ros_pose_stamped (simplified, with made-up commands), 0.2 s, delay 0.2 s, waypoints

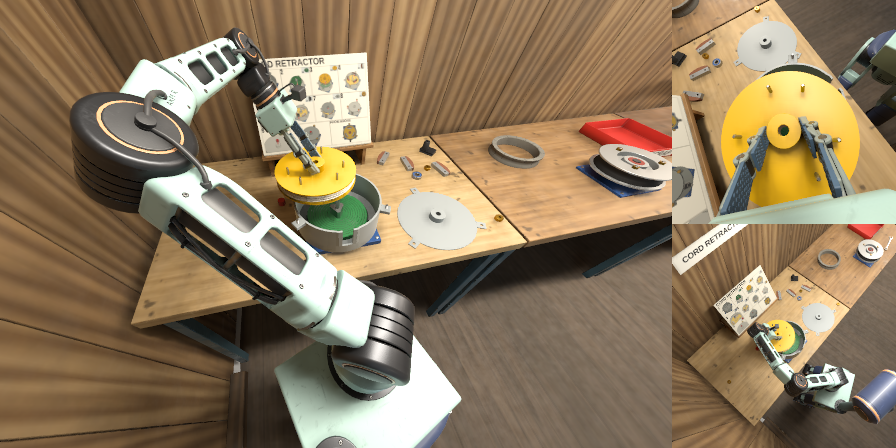R 483 -135 1088, -29 -40 -87, -83 56 2, 53. Base. Camera -14 95 1462, 54 -34 -77, -52 -85 0
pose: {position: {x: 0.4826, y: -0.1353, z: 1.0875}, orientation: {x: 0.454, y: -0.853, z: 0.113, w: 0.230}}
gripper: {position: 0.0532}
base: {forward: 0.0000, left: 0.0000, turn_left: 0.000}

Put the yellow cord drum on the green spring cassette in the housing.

pose: {position: {x: 0.4687, y: -0.1445, z: 1.0896}, orientation: {x: 0.455, y: -0.853, z: 0.114, w: 0.231}}
gripper: {position: 0.0407}
